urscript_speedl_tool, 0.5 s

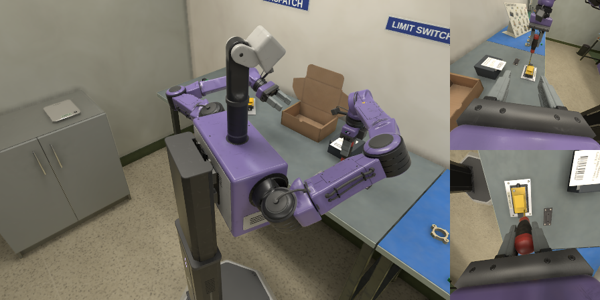R 452 743 920, 0 100 0, 69 0 72, 30. L 241 682 1169, 70 34 -63, -67 0 -74, 58. Base. Camera 942, -1 62 78, 100 2 0

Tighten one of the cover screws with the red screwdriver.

speedl(in_tool([-0.008, 0.002, 0.000, 0.00, 0.00, 2.08]), a=5) # right
rq_move(201) # right
speedl(in_tool([0.000, 0.000, 0.000, 0.00, 0.00, 0.00]), a=5) # left
rq_move(98) # left
set_base([0.000, 0.000, 0.000])
